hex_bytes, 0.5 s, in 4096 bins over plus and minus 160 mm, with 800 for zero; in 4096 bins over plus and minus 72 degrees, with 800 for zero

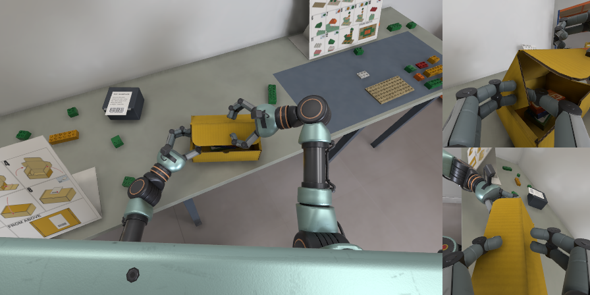R 26 530 379, -84 51 19, -5 -43 90, 40, tips 0 -29 130, 12 28 131, -12 28 131. L -94 591 397, 52 -4 85, 85 10 -52, 5, tips 0 14 132, 12 -8 132, -12 -7 131. Base. Head 2 60. Camera 707, 0 87 50, 100 0 0

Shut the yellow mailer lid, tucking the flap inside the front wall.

7C87F181A76C7FF723ADB800800800800800800800800800800800800800800800FFF800800800800800800800800800800800800800800
